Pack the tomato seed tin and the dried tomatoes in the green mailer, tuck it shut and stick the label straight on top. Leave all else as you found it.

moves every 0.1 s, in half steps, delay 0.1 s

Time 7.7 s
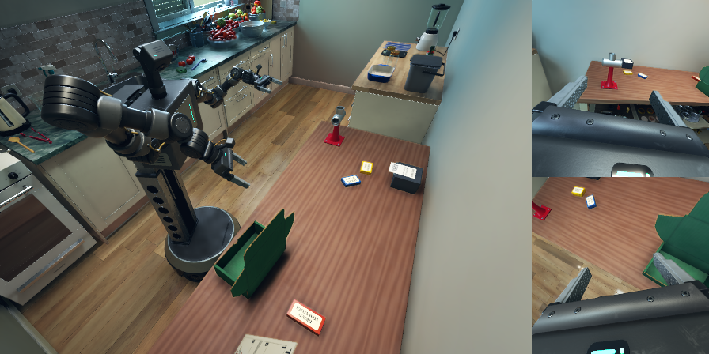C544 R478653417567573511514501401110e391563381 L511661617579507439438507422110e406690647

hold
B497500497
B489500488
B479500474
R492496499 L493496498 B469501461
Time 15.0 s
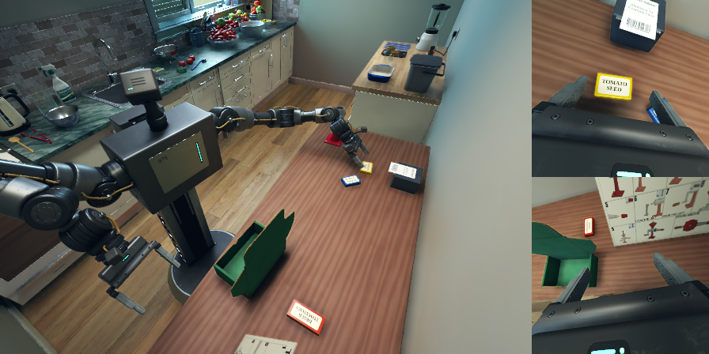C544 R432653316562573471456501410110e339563336 L623710496563571469457499410110e522670539

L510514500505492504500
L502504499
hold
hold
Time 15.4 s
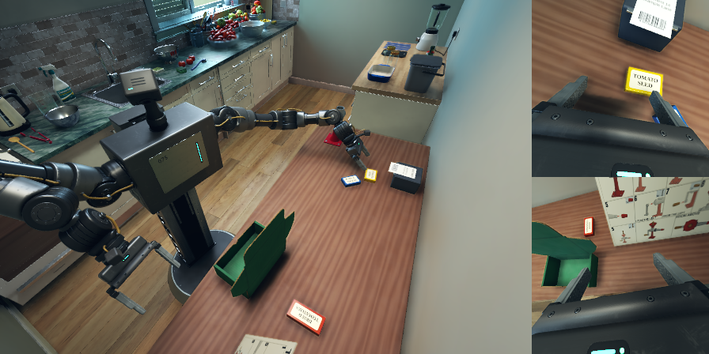C544 R432653317562573471456501410110e339563336 L624712496563573473460500408110e524670537

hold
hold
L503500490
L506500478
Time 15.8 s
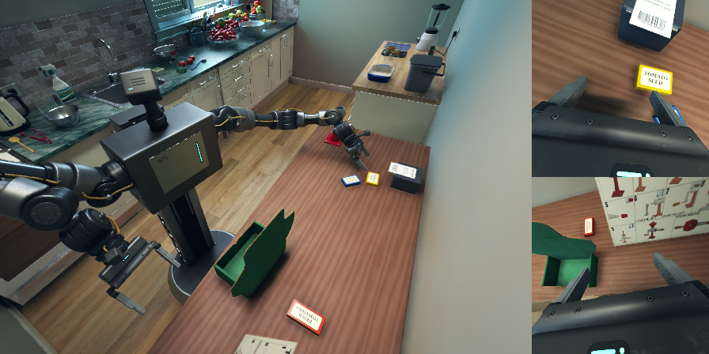C544 R432653317562573471456501410110e339563336 L624712496563573473460500408110e524671536

L512502456
L518502437
L520508430
L518514437
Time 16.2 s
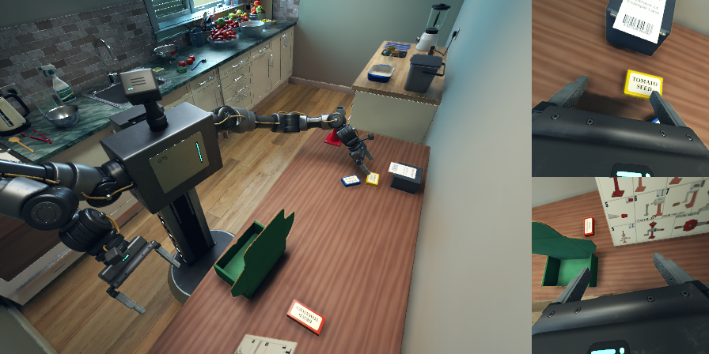C544 R432653316562573471456501410110e339563336 L628713485563573473460500408110e528673528

L511526457
L505534479
L501532494
L498526501
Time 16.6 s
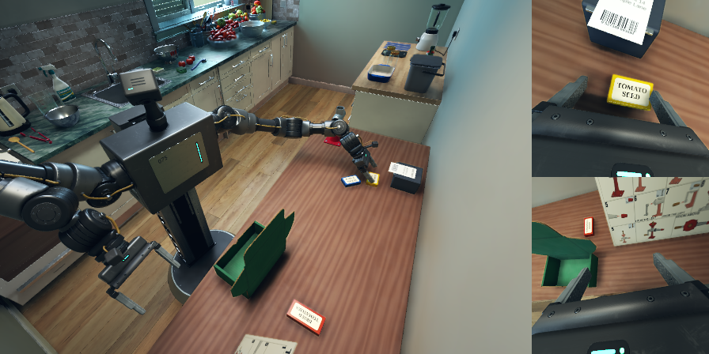C544 R431653317562573471456501410110e340563336 L629716479563572472460499408110e529675523

L498528501501500502487
hold
L498526501507502502500
L502524506
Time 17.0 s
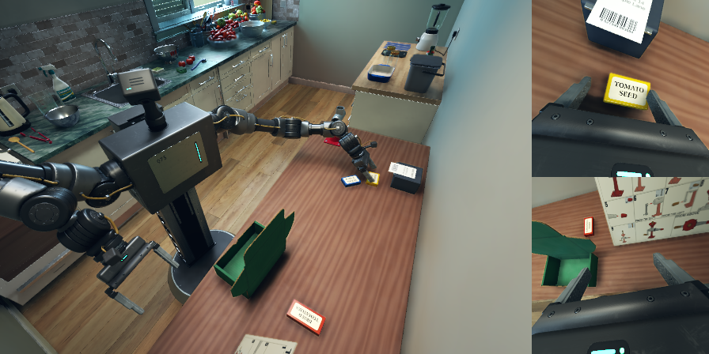C544 R431654316562573471456502410110e339563336 L629717478563571470460497408097e529676524

hold
hold
hold
L502518506510500503513
L502510506
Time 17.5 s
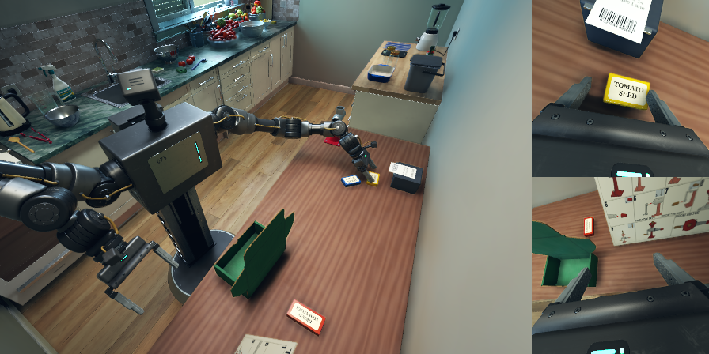C544 R431653316562573471456501410110e339563336 L629717478563571470460497408097e529675523

L503494500
L502480493
L502480476504502499500
L502492469502504499500
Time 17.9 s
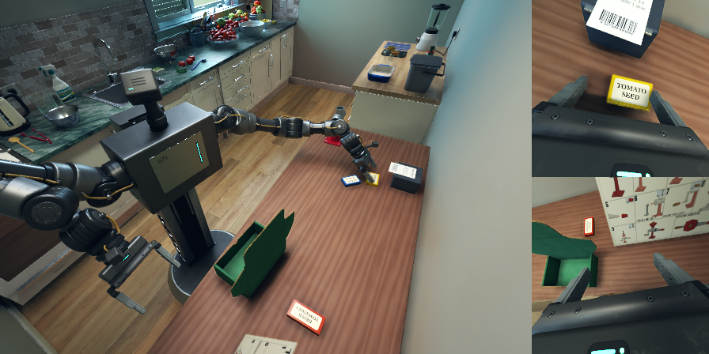C544 R432653317562573471456501410110e340563336 L630715478562573472460499408110e530674522

L501514474
L502528486
L501532494
L500524500
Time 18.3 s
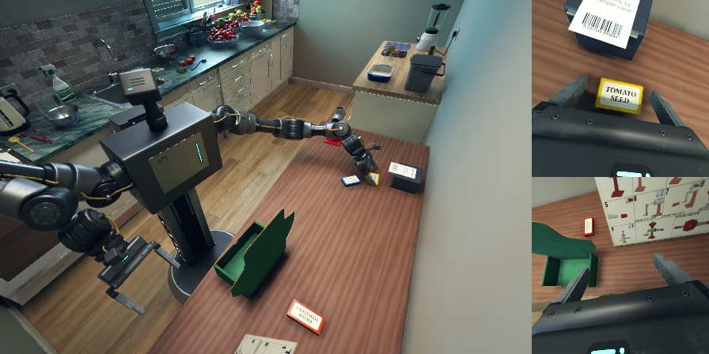C544 R432653316562573471456501410110e339563336 L630718473562573472458500409110e530676519

hold
hold
hold
L500500500500500500487
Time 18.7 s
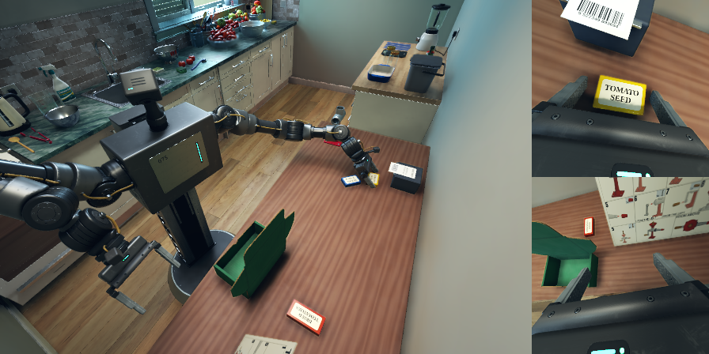C544 R432653316562573471456501410110e339563336 L630720473562573472458500409110e530676519

hold
hold
L500500500
hold
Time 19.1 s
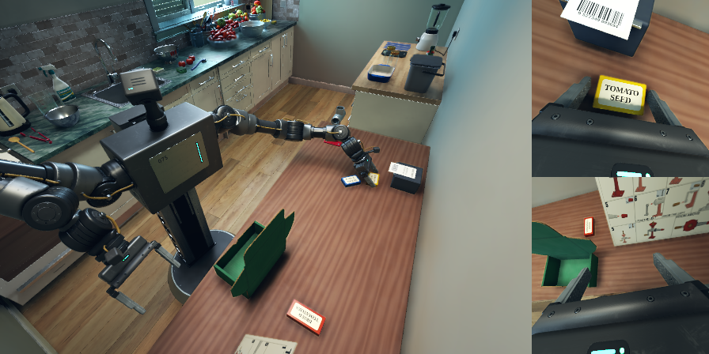C544 R432653317562573471456501410110e339563336 L630720473562573472458500409097e530676519

hold
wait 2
L500500500500500500497
L500500500500500500496
L500500500500500500497
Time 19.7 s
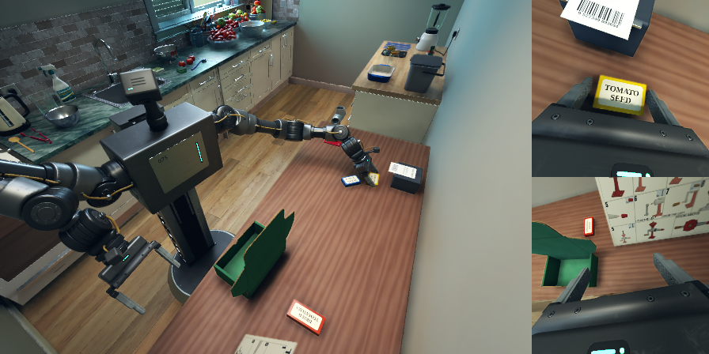C544 R432653317562573471456501410110e339563336 L630720473562573472458500409093e530676519

hold
L500498500500500500497
Le498506497
L500498500500500500497
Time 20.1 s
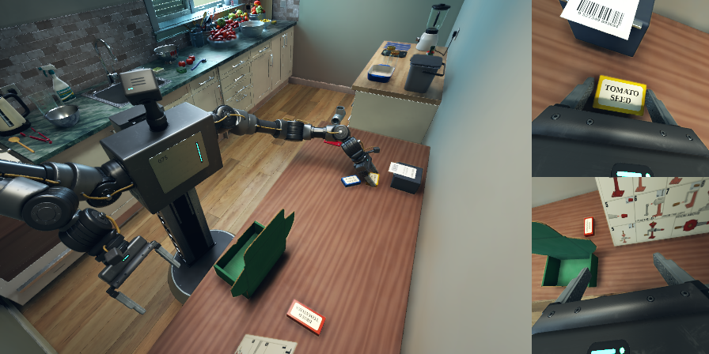C544 R432653317562573471456501410110e339563336 L630720473562573472458500409088e530676519

hold
L500500500500500500497
hold
L500500500500500500497
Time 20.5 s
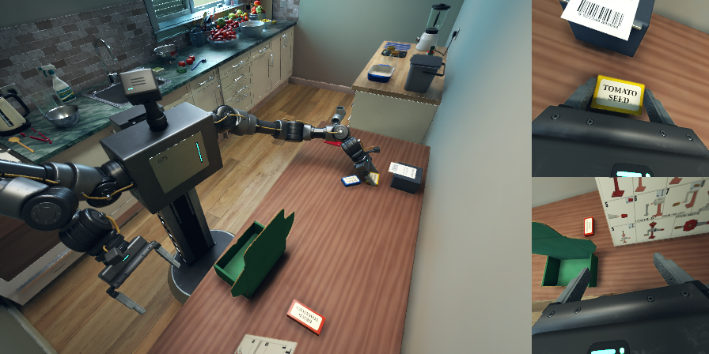C544 R432653317562573471456501410110e339563336 L630720473562573472458500409081e530677519

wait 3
L500496500
R502498503500498500500e494508492 L500490500
R506496505500496500500e492512486 L497470500500502500500
R509492508499492498500e488516484 L496444498500504500500
R512488513499488498500e486516485 L483428490500510500500
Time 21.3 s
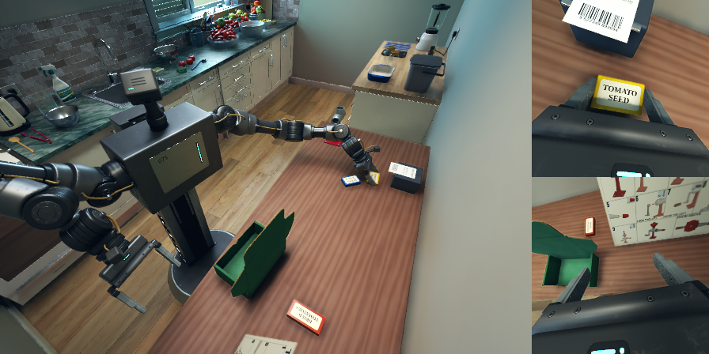C544 R433653317562573472458501409110e338565334 L630716473562573471458500409081e531674519

R515486516500486497500e485518484 L463428477500518500500
R517486520500484497500e488518484 L436438460500524500500
R520484520500484497500e490518483 L409456448500530500500
R519484518499484498500e492516486 L391474437500532500500e483502538
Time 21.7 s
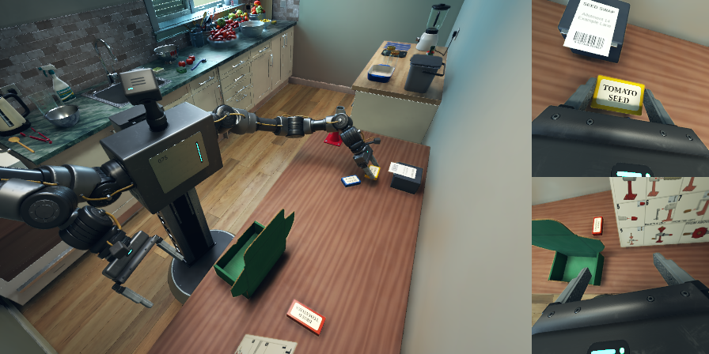C544 R436650321566572478467502406110e336569331 L621703468558573464447500415081e530672523

R519486518499484498500e496510491 L380482429500534500500e484484549
R517486520499484498500e500506493 L378484429500534500500e488466551
R518486521500484497500e501504494 L371486427500536503500e490468540
R519486518499484496500 L373486430500536503500e495474526
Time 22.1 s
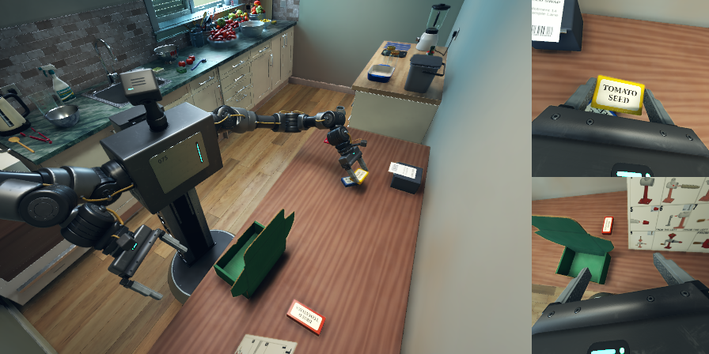C544 R440647325569571485478501403110e336570330 L598699454549573452429501429081e528668532

R519486518499484496500 L373488430500536503500e499478516
R519486518500484497500 L375486429500536503500e505476506
R518486521500484497500 L374486427500536503500e511478494
R518488521499484498500 L372484428498536501500e513480488
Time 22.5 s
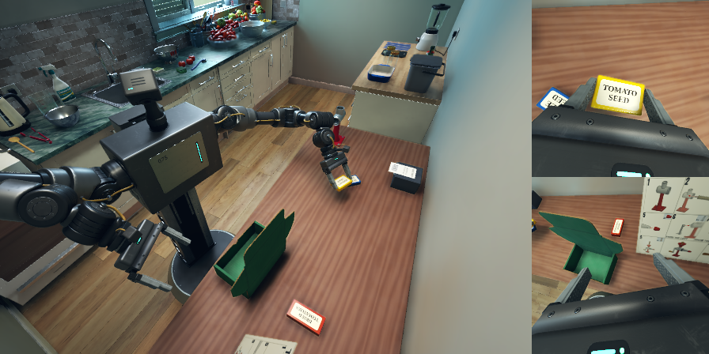C544 R443644328571570493489501401110e336571329 L573696440536573442415501448081e528663534

R519488518499484498500 L373484430498534501500e518484477
R519486518500484497500 L372484431498534501500e522482466
R519486518500484497500 L374486431501536502500e528480454
R517486520500484497500 L373484430501536502500e533476443
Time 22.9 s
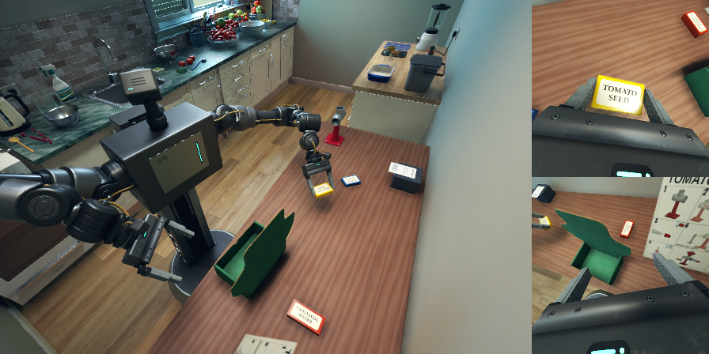C544 R447642332573569500500501400110e338571328 L549693427522573435405501468081e533660528

R517486520499484498500 L373484430498536501500e532476432
R517488520499486498500 L377484435498534501500e531476427
R517488520499486498500 L383486440498532501500e528474420
R514490515500488497500 L406488450501526502500e526470428
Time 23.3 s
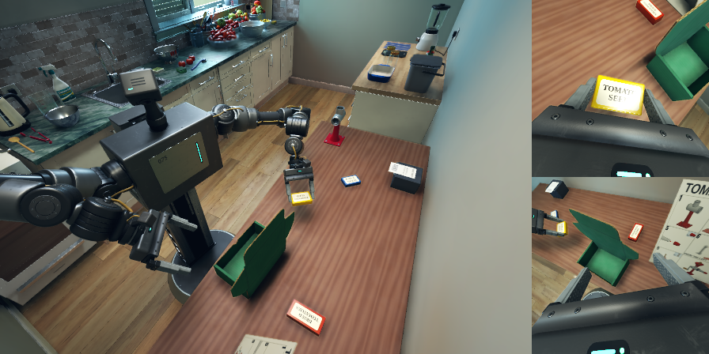C544 R451639336573568508510500401110e341570327 L525690414507573432400501491081e539655514

R509494508500492497500 L434492464501518502500e518476447
R504496505 L463494480500510500500
R502496503
L496500501498502501500
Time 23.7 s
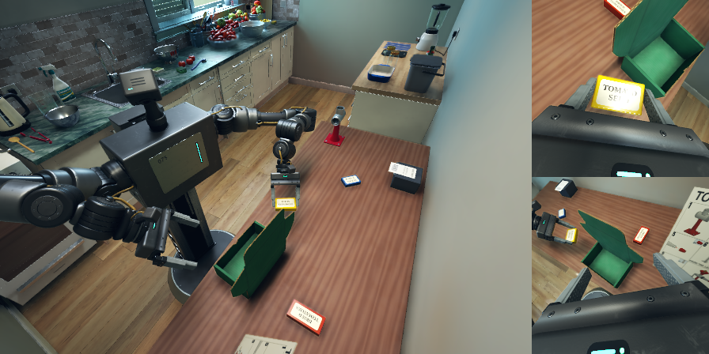C544 R452638338574567511515500401110e341571326 L513688407500573432400501502081e541652506

hold
hold
hold
hold
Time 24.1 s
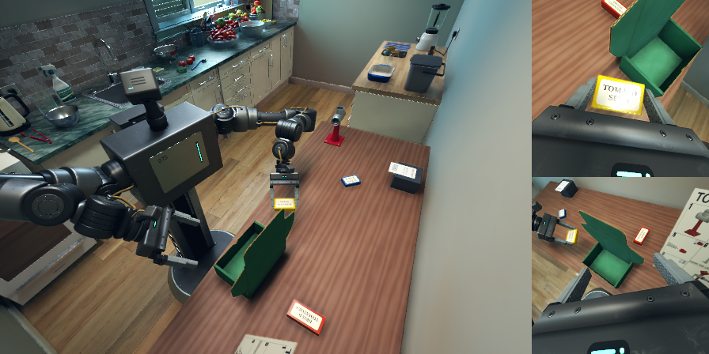C544 R453638338574567511515500401110e341571326 L513689407499573432400500502081e541652506

L499498498
R498500501
hold
L500498500
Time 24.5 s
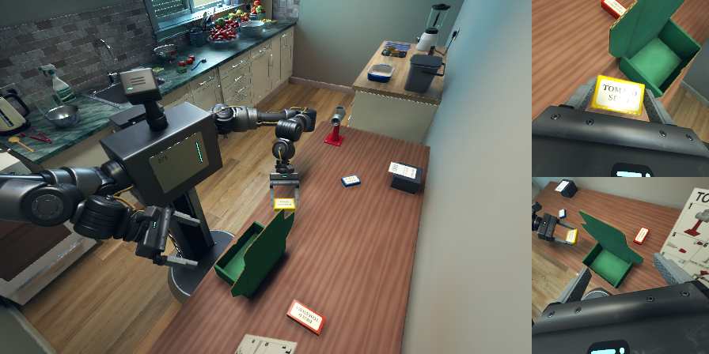C544 R452638338574567511515500401110e341571326 L513688407499573431400500502081e541652506

hold
hold
B500500501
B500500507
B500500517
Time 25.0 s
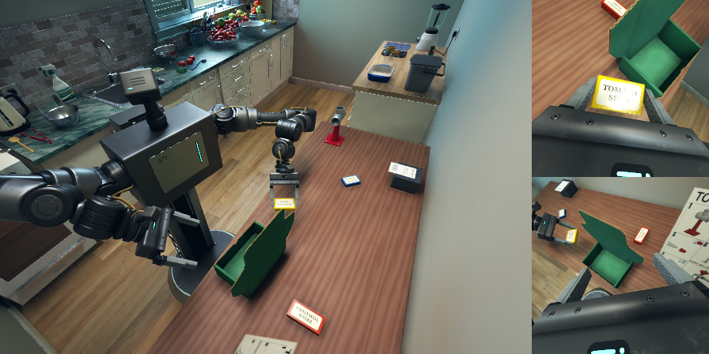C544 R452638338574567511515500401110e342571326 L513688407499573431400500502081e541652507

B500500531
R502498503500498500500 L502500503 B500500543
B501500553
R504500502 B501500561
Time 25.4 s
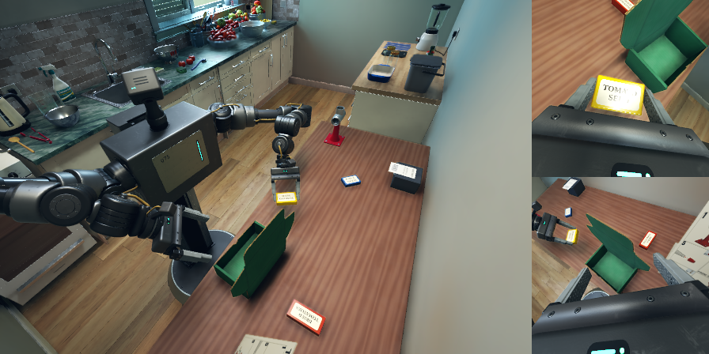C544 R464638345572567519526500403110e357571321 L517688420506573432400500492081e533652525

B501500568
L498500501 B500500574
R500498503 B500500575
B501500576
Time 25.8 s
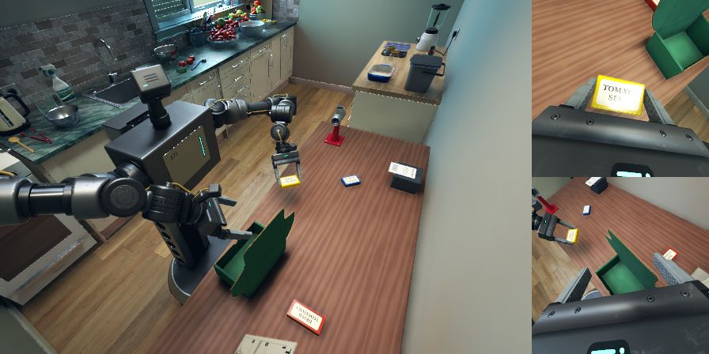C544 R485638362566567534546500411110e387571316 L521688446520573435404500471081e514652553

B501500574
B501500570
B500500565
B500500556
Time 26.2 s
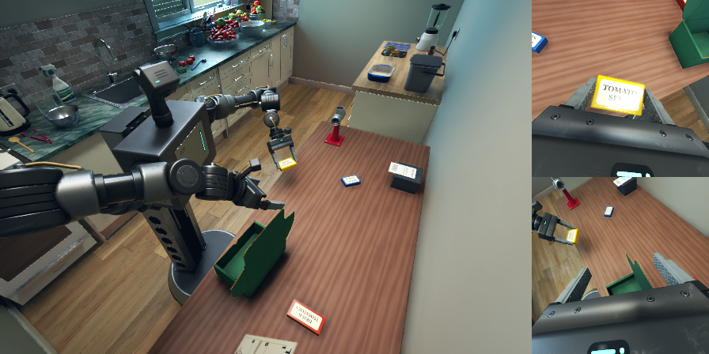C544 R503638384557567548564500423110e416571317 L519688474534573440413500451081e490652576

B500500547
B501500536
R499500496 L500500497 B501500524
L502500496 B500500511
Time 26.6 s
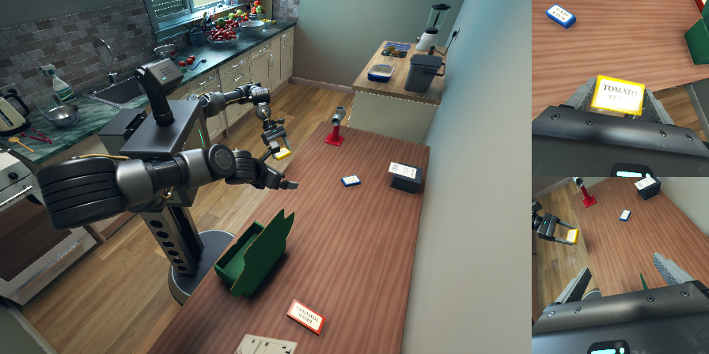C544 R510638399551567555573500432110e431571321 L514688491541573445420500440081e475652586

R498500494
hold
L499498498
hold
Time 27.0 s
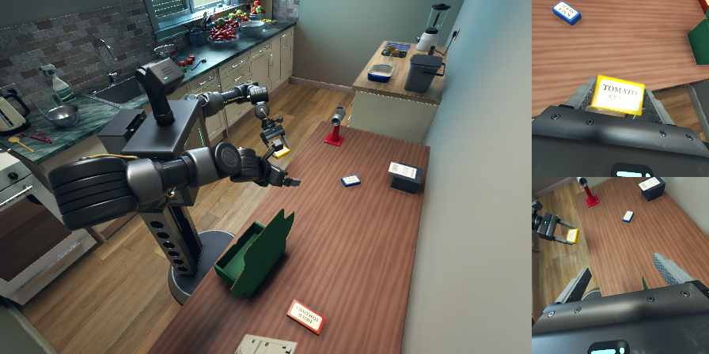C544 R510638399550567555574500433110e431571320 L514688491542573446421500439081e474652586

hold
hold
hold
R498500491502502499500
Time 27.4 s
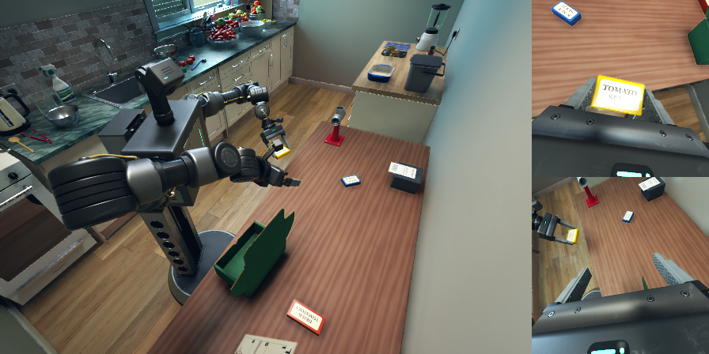C544 R511638399550567555574500433110e431571320 L514688491542573446421500439081e475652586

R501500477502506496500
R500500450504514492500
R500500423506522488500
R501500394508530481500
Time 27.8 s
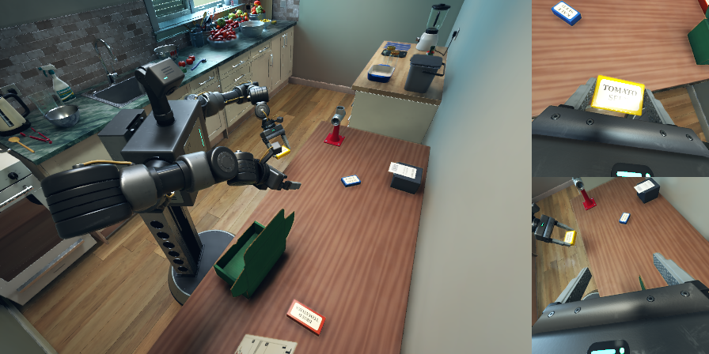C544 R511638393556564553570499428110e425576314 L514688491542573446421500439081e475652586

R501498374511534477500
R501498364512538476500
R503500366512538479500
R503502396508530484500
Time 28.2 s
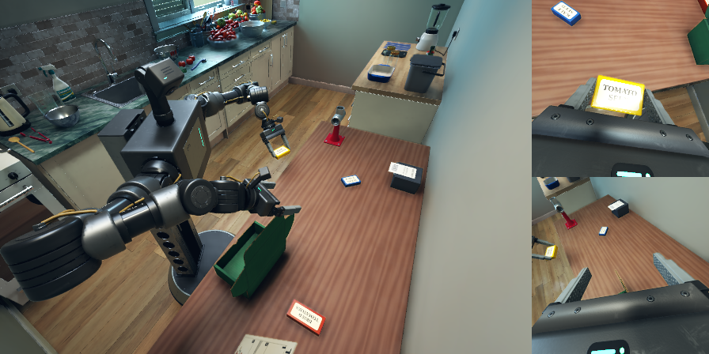C544 R511638372573552544553496415110e412593301 L514688491542573446421500439081e475652586

R502500426506522488500e473608463
R501500444503518490500
R502500449503516490500e488578484
R501500447504516492500e471538494
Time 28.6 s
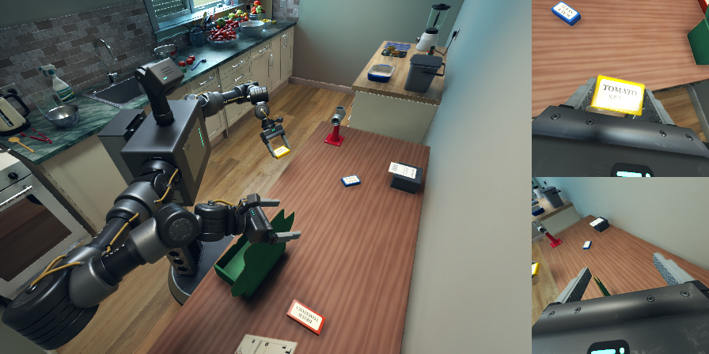C544 R511638354585541532537496407110e404620292 L514688491542573446421500439081e475652586

R502500432506520491500e442490506
R502504409506526488500e426468515
R508516400506526491500e440478512
R522538409503522500500
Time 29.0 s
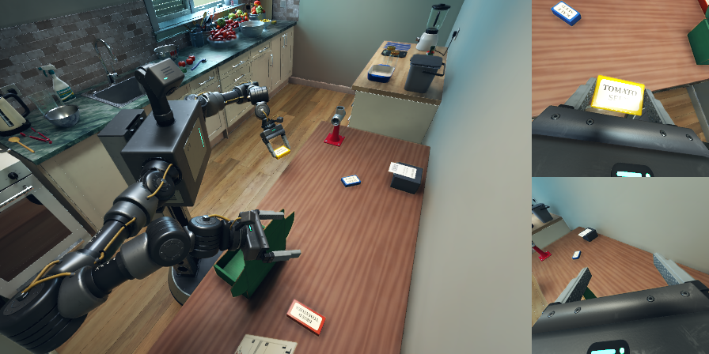C544 R512638339592534521523498403110e393617293 L514688491542573446421500439081e475652586

R542564429500514513500
R562590456496504525500
R572604476495498536473
R575610484494498539500e656658492
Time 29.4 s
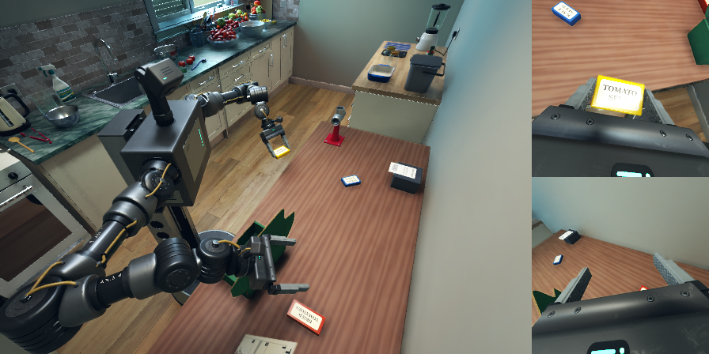C544 R521652326589544514516499401110e406629290 L514688491542573446421500439081e475652586

R566608486495500541500e657648513
R554604489495504541500e647602530
R536592491497514540500e614546530
R514578492502528536500e582508524
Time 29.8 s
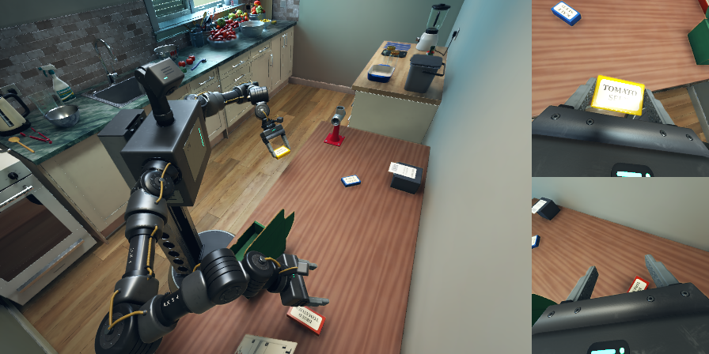C544 R534673323574566513516501401083e433650294 L514688491542573446421500439081e475652586

R496568488502542533500e564490520
R484562485503548530500e552482516
R478560484504550529500e545464514
R478560484504550529500e545444514
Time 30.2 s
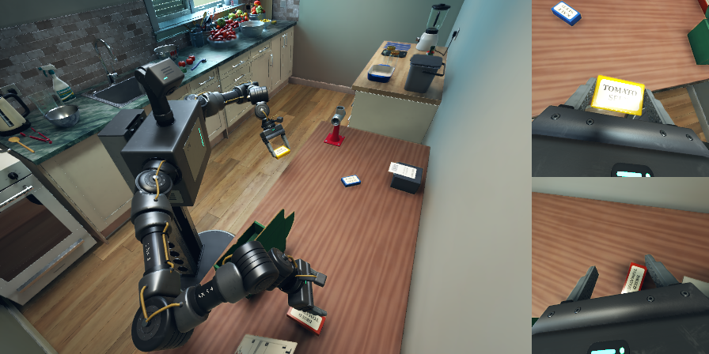C544 R533687321558581496487504401083e444647297 L514688491542573446421500439081e475652586

R478554487505548526500e544438515
R477550489503544525500e546446518
R480542490504538522500e539458519 Le500498500
R486530491502526516500e529472516
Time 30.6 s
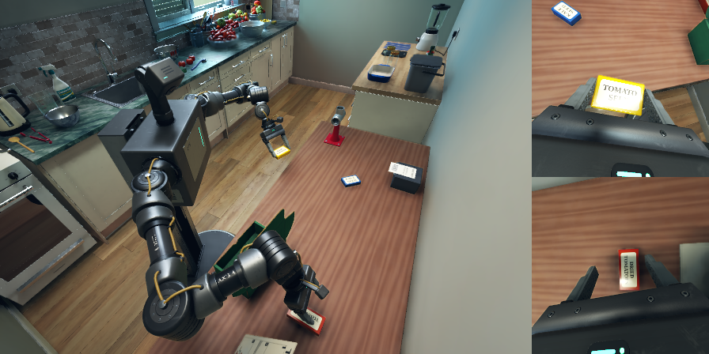C544 R529698319539590483456502410083e452636300 L514688491542573446421500439081e475652586

R491518494502516509500e517484510
R494508499501506504500
R497502500
hold
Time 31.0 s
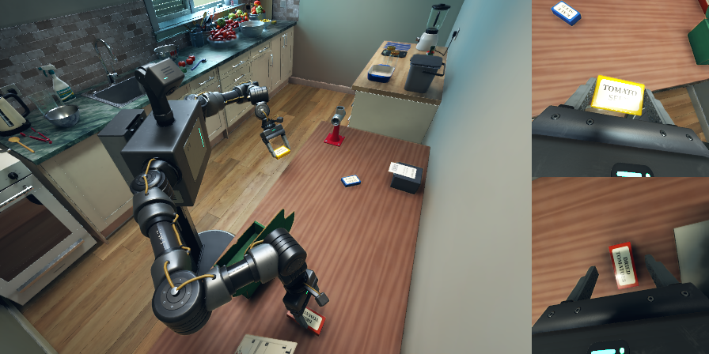C544 R527701318532593481447500415083e454634301 L514688491542573446421500439081e475652586

hold
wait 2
R498500501
R500500503
hold
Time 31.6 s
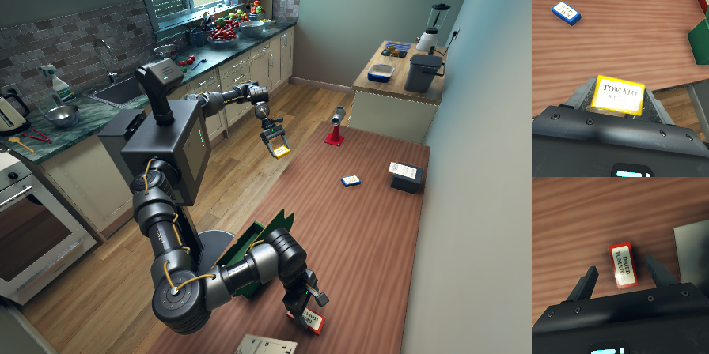C544 R527701318532593481448500415083e454634301 L514688491542573446421500439081e475652586

hold
hold
R500506500
R498514501e500500500
R498530501e500498500
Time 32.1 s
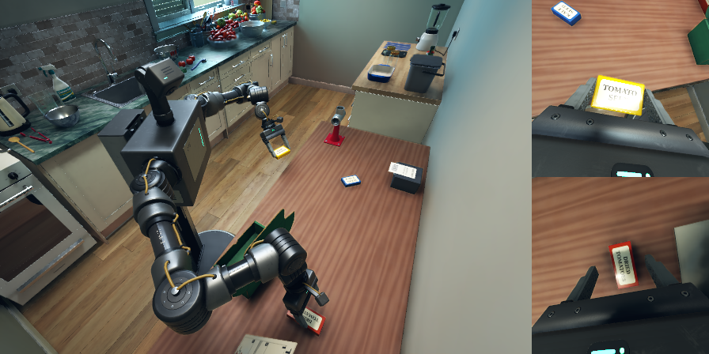C544 R527702318532593481448500415083e454634302 L514688491542573446421500439081e475652586

R500542500e500500500
R500552500e504500502
R500552500
R500552500
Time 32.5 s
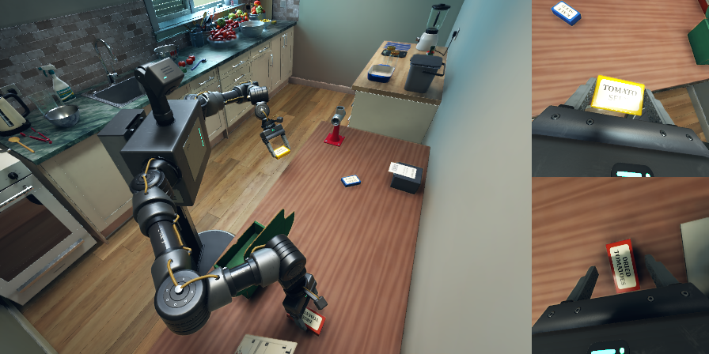C544 R527710318532593480447500415083e455635302 L514688491542573446421500439081e475652586

R500550500
R500540500
R500526500
R498514501
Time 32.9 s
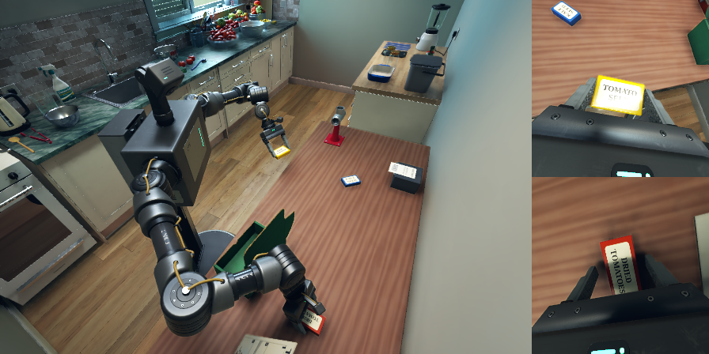C544 R528719318532593481448500415083e455638302 L514688491542573446421500439081e475652586

R498504501
hold
R500498500500500500486
hold
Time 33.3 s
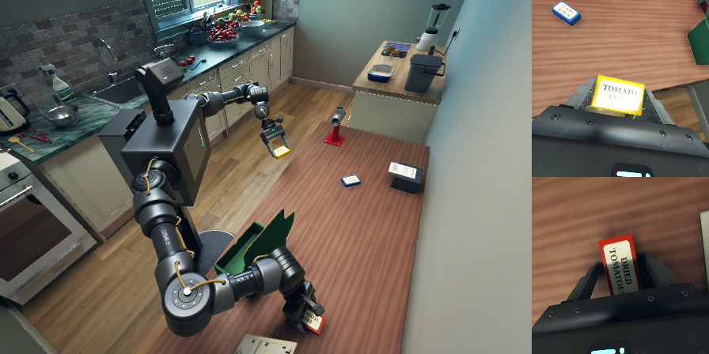C544 R527720318532593480448500415083e455639302 L514688491542573446421500439081e475652586

hold
R500500500
hold
hold
R500500500500500500497
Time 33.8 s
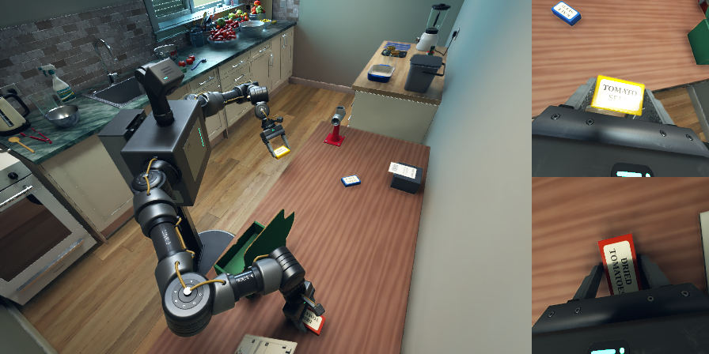C544 R527720318532593480448500415069e455639302 L514688491542573446421500439081e475652586

R500500500500500500496
hold
R500500500500500500497
hold
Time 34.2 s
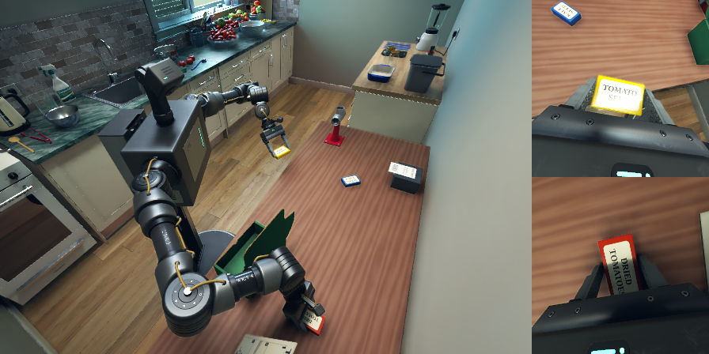C544 R528720318532593480448500415062e455639302 L514688491542573446421500439081e475652586

R500500500500500500497
hold
R498498501500500500497
hold
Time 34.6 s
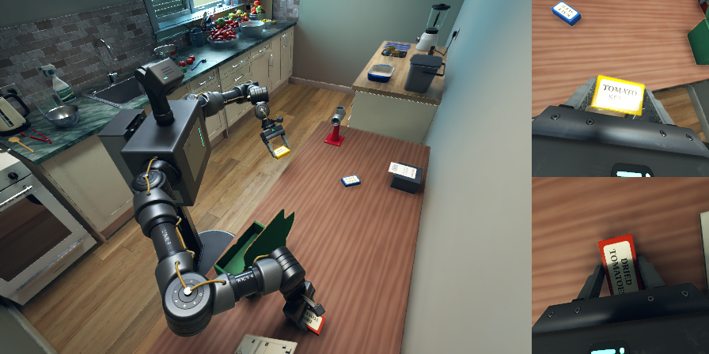C544 R528720318532593481448500415056e455639302 L514688491542573446421500439081e475652586

R500498500500500500497
R500500500
hold
R500500500500500500497
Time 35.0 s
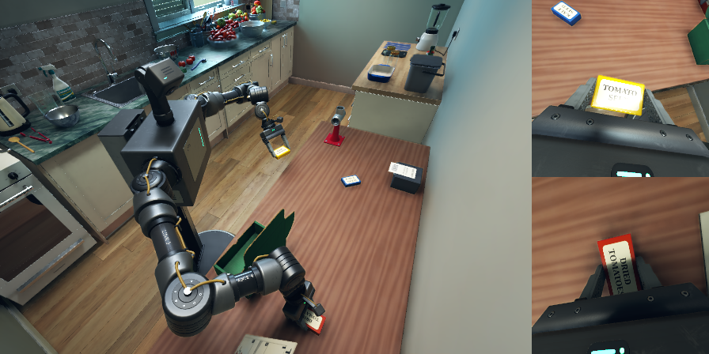C544 R527720318532593480448500415054e455639302 L514688491542573446421500439081e475652586

hold
R500496500
R500488500
R502466503500498500500
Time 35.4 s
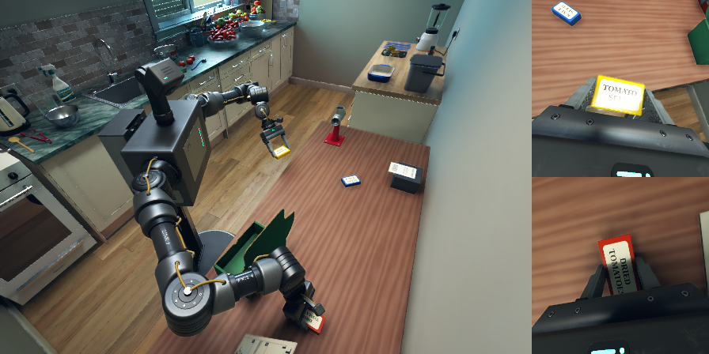C544 R528720318532593481448500415052e455638302 L514688491542573446421500439081e475652586

R506440511500494500500
R517416530503486500500e510458507
R531404552506476501500e523436518
R542396571507466502500e529420526
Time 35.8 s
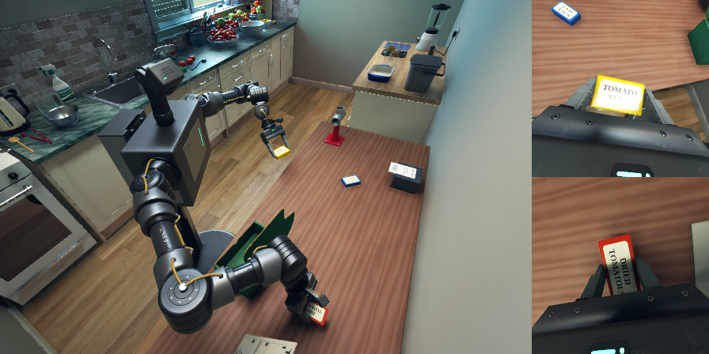C544 R531705323533593485456502410052e457631303 L514688491542573446421500439081e475652586

R548394581507458502500e533412535
R546392588506454501500e531414539
R540392590504454499500e529418543
R534388592504452499500e526422545
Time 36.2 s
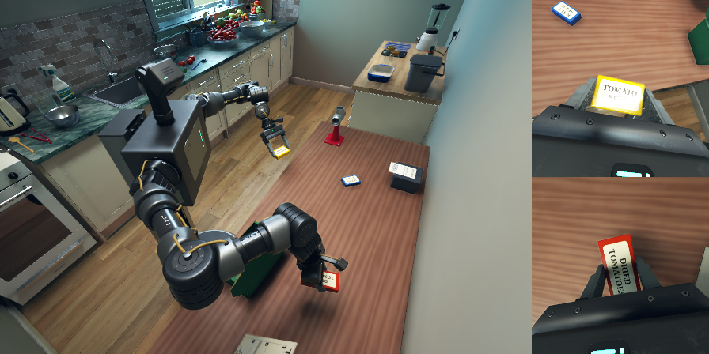C544 R540684340535594499484505401052e463614311 L514688491542573446421500439081e475652586

R528390591503450500500e519418548
R521388592502448499500e518422551
R512388593500448497500e515430551
R503390595499446496500e511436552
